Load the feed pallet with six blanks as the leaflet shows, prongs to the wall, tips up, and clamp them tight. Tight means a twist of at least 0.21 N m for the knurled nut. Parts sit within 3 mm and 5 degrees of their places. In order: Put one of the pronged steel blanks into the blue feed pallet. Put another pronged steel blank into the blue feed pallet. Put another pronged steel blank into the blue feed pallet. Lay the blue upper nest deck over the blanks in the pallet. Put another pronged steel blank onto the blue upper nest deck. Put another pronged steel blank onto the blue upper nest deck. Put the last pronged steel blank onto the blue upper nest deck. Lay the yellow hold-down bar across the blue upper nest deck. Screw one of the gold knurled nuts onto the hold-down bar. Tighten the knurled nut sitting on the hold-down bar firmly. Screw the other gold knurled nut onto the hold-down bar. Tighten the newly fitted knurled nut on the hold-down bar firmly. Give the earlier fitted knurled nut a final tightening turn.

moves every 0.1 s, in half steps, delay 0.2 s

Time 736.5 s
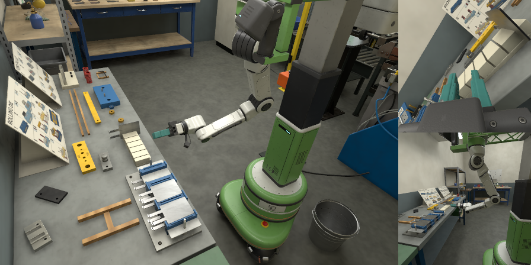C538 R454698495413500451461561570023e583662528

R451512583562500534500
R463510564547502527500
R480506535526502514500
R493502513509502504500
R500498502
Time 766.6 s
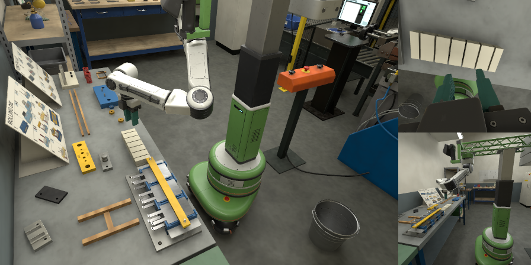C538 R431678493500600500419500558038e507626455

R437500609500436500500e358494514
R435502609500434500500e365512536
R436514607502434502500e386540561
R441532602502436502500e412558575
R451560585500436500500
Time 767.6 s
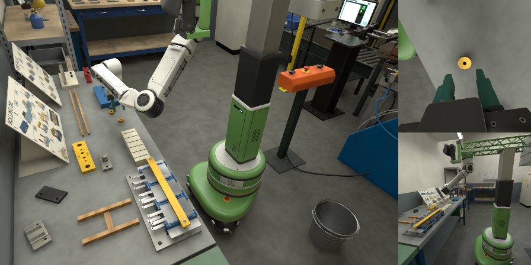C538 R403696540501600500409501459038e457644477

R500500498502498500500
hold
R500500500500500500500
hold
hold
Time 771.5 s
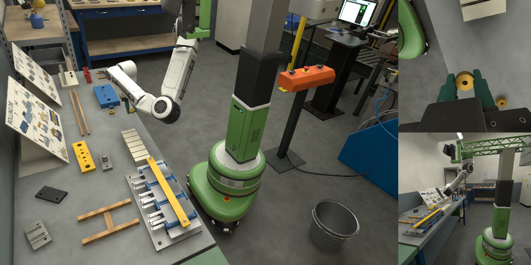C538 R422690535500600501412500453029e474647472

R545466397498490498500e597462450
R552490384500490500500e628460457
R552498384500490500500e632456466
R552502384500490498500e628454479
R550502382500490500500e621454492
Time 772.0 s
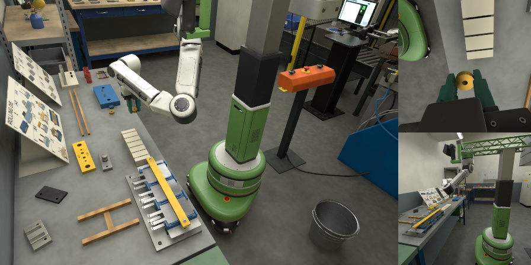C538 R433678511500600500417500445029e492638461

R552500383500490500500e615456501
R550500384498490500500e603458506
R550500384498490500500e590460511
R550502384500490500500e579462515
R552502383500490500500e566466517
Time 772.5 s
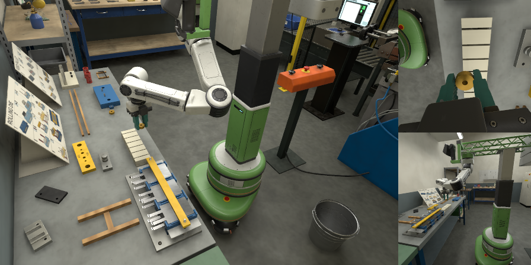C538 R446678480500600500422500437029e524626459

R549500388498490500500e554474516
R541500405e537478510
R532500427e523482505
R517500461e512490503
R505498487e504496501
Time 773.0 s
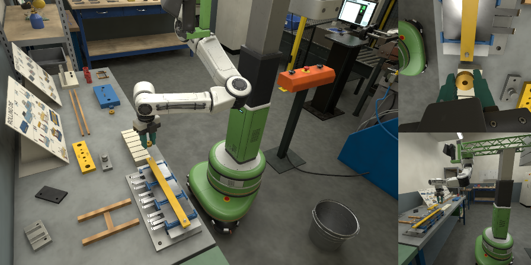C538 R459679452500600500427500432029e540618463

Re500496498
hold
R500502502
R500520502
R498538502502498500500
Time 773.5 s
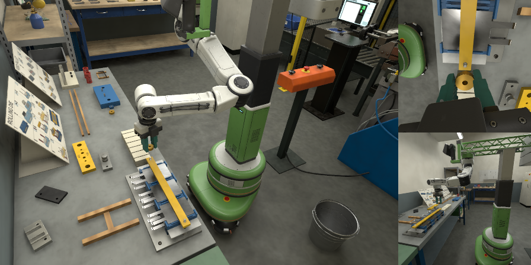C538 R460679448500600500427500432029e541616463

R498546500
R500544500
R500534500
R500522502
R500514500
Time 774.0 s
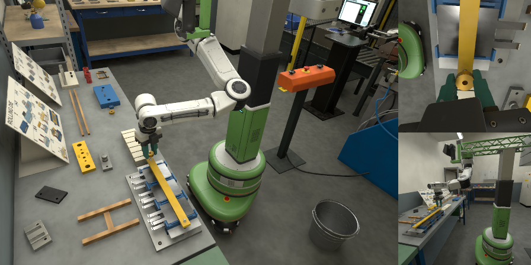C538 R460689448500600501427500431029e540621465

R500512500
hold
hold
R500502502500548500500e501476486
R500502502500596500500
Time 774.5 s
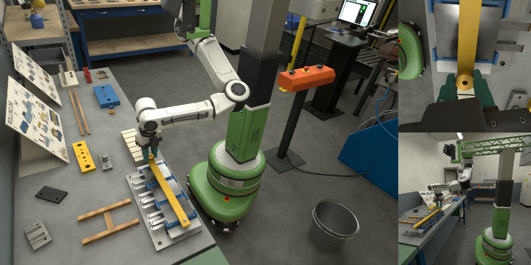C538 R460692448500600500427500431029e540624466

R500502502500616500500
R500502502500618502500e495454476
R500502502500618502500
R500502502500616500500
R502502502500616500500e490460481
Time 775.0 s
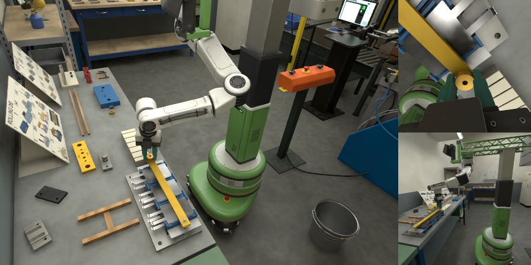C538 R460692448500600500401500511029e539614461

R502502502500618500500
R502502502500618500500
R502502502500618500500e487462483
R502502502500616500500
R502502502500616500500
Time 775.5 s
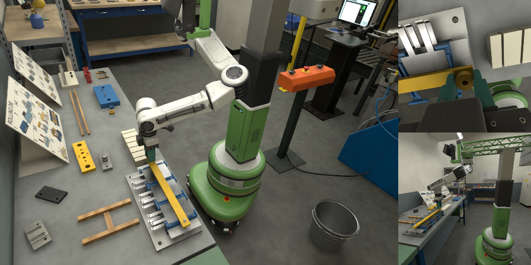C538 R459692448500600500462500592029e537604456

R502502500500618500500
R502502500500618500500e486470489
R502500500500614502500e495490497
R502500500500612502500
R502500500500612502500
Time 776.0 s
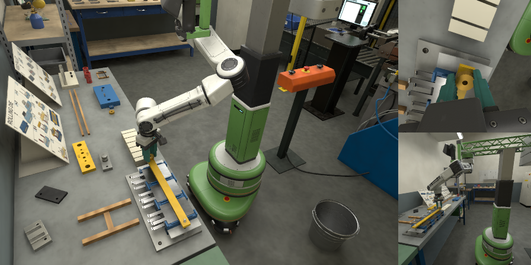C538 R459692449500600500563500578029e533596452

R500500500500612500500e500502500
R500500500500612500500e505510503
R500500500500614502500
R500500500500616502500e503504503
R500500500500614502500
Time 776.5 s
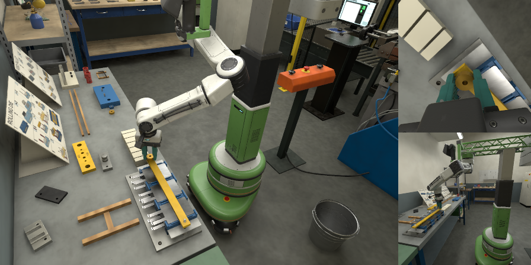C538 R460692449500600501599500487029e533595452

R500500500500612502500e502498500
R500500500500610502510
R500500500500582502509
R500500500500540502500
hold
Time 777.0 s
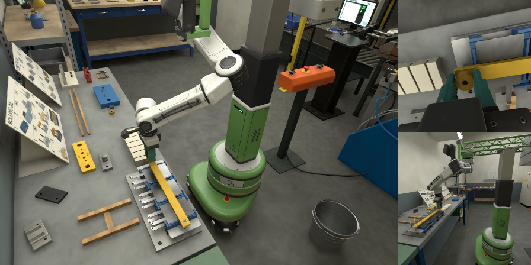C538 R460692448500600500542500409029e532594451

hold
hold
R500500502502450500500
R500500502502402500500
R500500500500382498500
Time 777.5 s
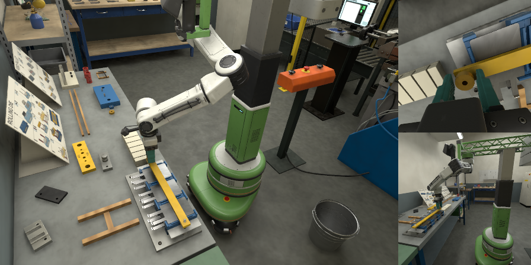C538 R460692448500600500536500407038e532593451

R500500500500382498500
R500500500500380500500
R500498500500380500500
R500498500500380498500
R500500500500380498500e509534514
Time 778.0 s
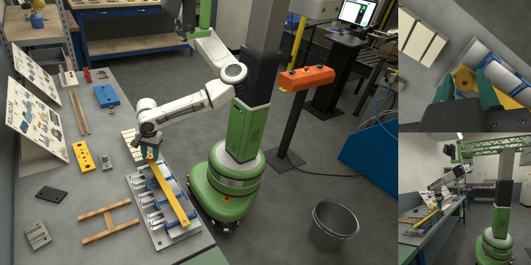C538 R460692449499600501599501487038e536601455

R500500500500380498500
R500500500500380498500
R500500500500380498500
R500500502500380498500
R500500500500380498500e505542522
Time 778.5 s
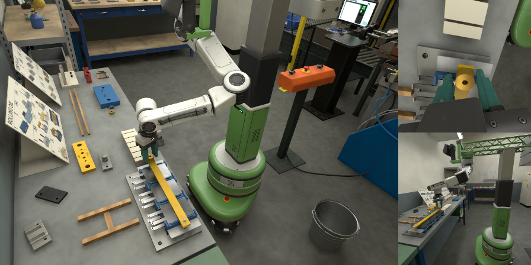C538 R460692448500600501556499583038e539612459

R500500500498380500500
R500500500498380500500
R500500500500380498500
R500500500502380498500e496548528
R500500500500380500500
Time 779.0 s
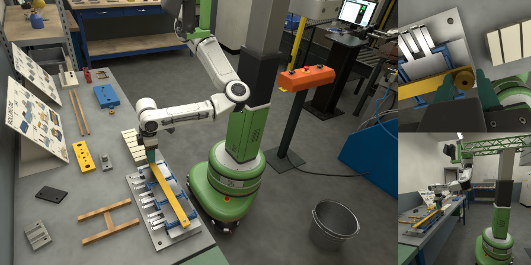C538 R460692448500600500452500588038e540624466

R500498500500382500500
R500498502500382498500
R500500500500380498500e484552537
R500500500500380500500
R500500500500380500500
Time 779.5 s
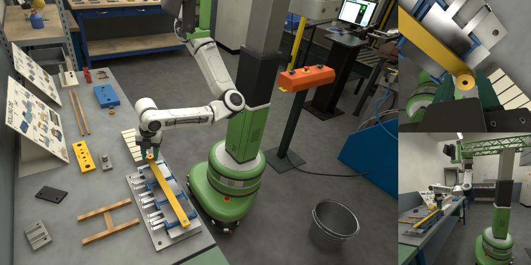C538 R460692449500600501400500498038e538638475

R500500502500380498500e470554543
R500500502500380498500
R500500500500380498500
R500500500500382500500e459550546
R500500500498390500462
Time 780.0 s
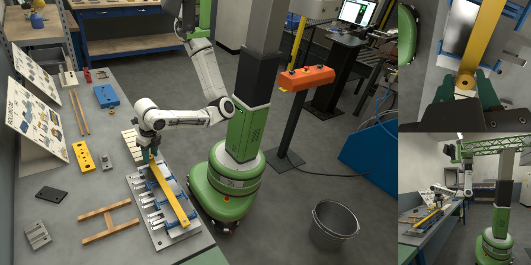C538 R460692449500600501457501410038e531653487

R500498500498430498500
R500498500500472498500
R500500500500496500500
hold
hold
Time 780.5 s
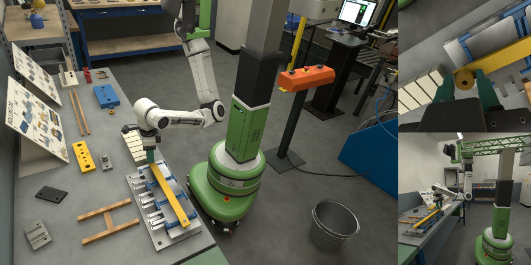C538 R460692448500600501520501402038e522662495

hold
hold
R500500500500508500500
R500500500500548500500e524478477
R500500500500592500500
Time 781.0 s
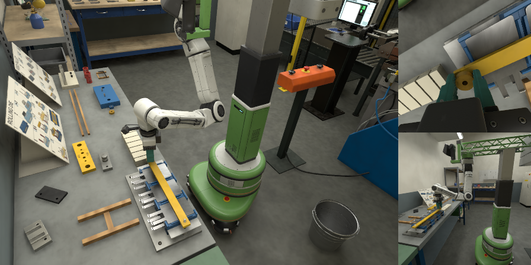C538 R460692449500600501519501402029e522662495

R500500500500614502500e545450453
R500500500500620502500
R500500500500620500500
R500500500498620500500e531442452
R500500502498620500500
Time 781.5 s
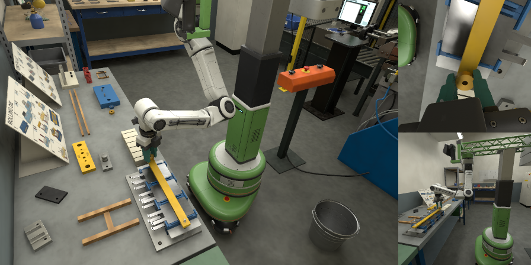C538 R460692448499600501437500423029e531652486

R500500502500618500500
R500500502500618500500e519444459
R500500502500620502500
R500500502500620502500
R500500502500618500500
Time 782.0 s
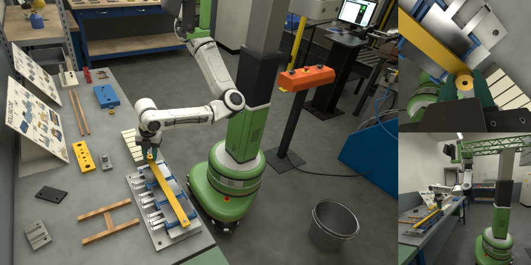C538 R460692448500600500402500520029e538637475

R500500502500618500500e505446466
R502500502500620502500
R502500500500620500500
R502500500500620500500
R502500500500620500500e494450472
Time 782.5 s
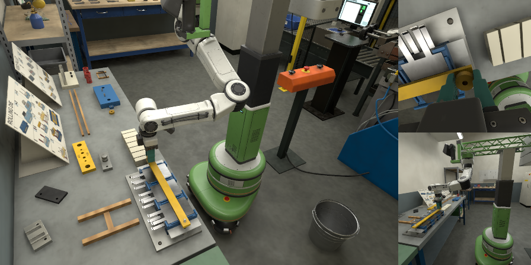C538 R459692448499600500473500596029e540623466

R502500500500618500500
R502500500500618500500
R502500500498620500500
R500500500498620500500
R500500500500620500500e488458481
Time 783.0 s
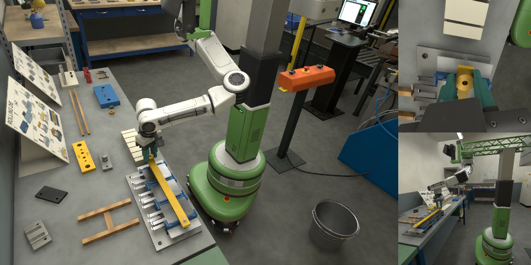C538 R460692449500600501573500569029e539611459

R500500500500620502500
R500500500500620502500
R500500500500618502500
R500500500500618502500e487466487
R500500500500618502500
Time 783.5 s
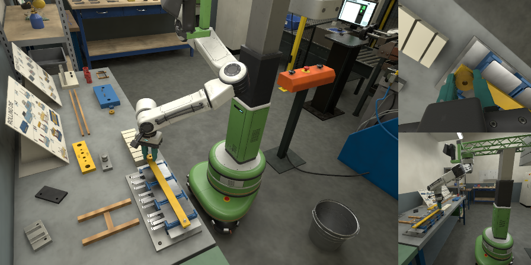C538 R460693449500600501594500467029e535601454

R500500500500610502510
R500500500500572502509e500500500
hold
R500500500500506500500
hold
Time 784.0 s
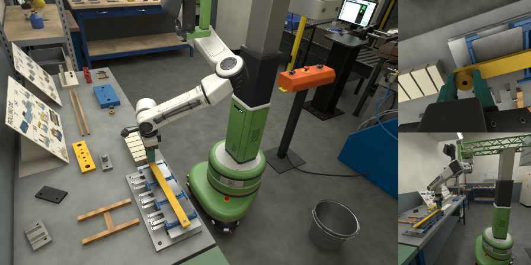C538 R460693448500600501537500407029e532595452

hold
hold
hold
R500498502500450500500
R500498502500402500500
R500500500500382500500
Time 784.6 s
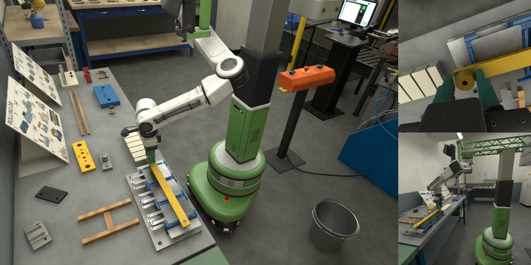C538 R460693448500600501539500408038e532595452

R500500500500380500500
R500500500500380500500e513532515
R500500500500380498500
R500500498500380498500
R500500500500380500500
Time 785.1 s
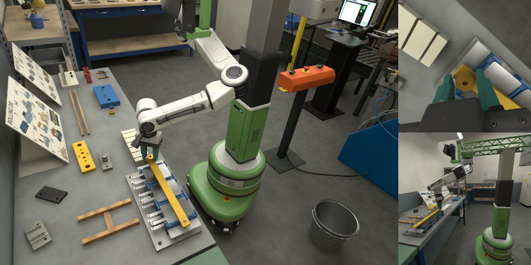C538 R460692449500600501600501491038e536604456

R500498502500380500500
R500498502500380498500e506538518
R500500500500380498500
R502500500500380498500
R500500500500380500500
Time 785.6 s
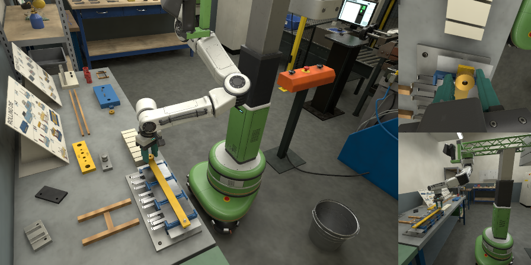C538 R460692449500600501553500585038e539614461

R500500500500380500500
R500500500500380498500
R500500500500382498500e494546527
R500500502500382498500
R500500500500380500500
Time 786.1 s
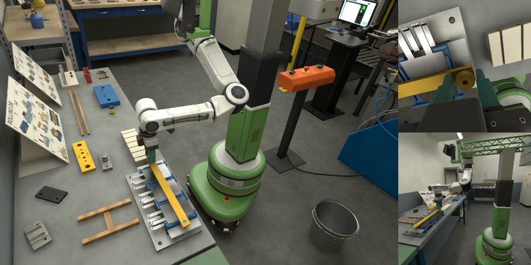C538 R460693448500600501449499586038e540628468

R500500500500380500500
R500500500500380498500e484554537
R500500502500380498500
R500500500500380500500
R500498500500380500500e472552543
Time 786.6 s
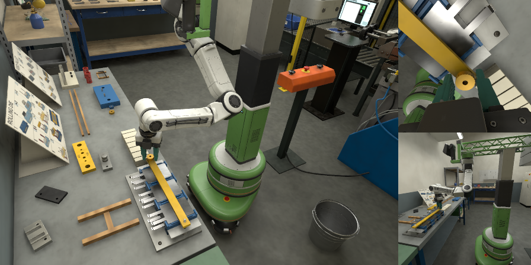C538 R460693448500600501400500494038e537642478

R500498500500382498500
R500500500500382498500
R500500500500380500500e457550548
R500500500500380500500e460540540
R500500500500388498462e474522523
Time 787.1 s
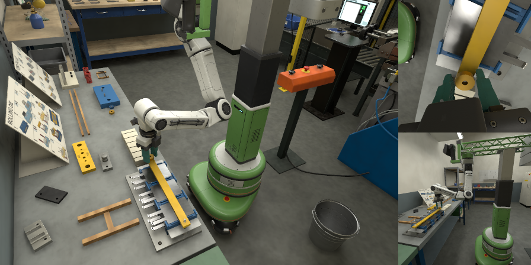C538 R460693449499600501460501409038e528656490

R498500502500430498500
R500500500498474498500
R500500500498496500500
hold
hold
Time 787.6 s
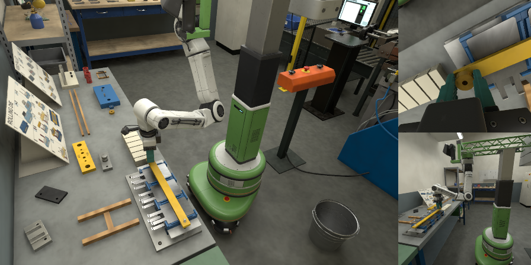C538 R460693449500600501523501403029e522662496

R500498500500508500500
R500498500500550500500e526478475
R500498500500594500500
R500498500500616500500e548450451
R500498500500620502500
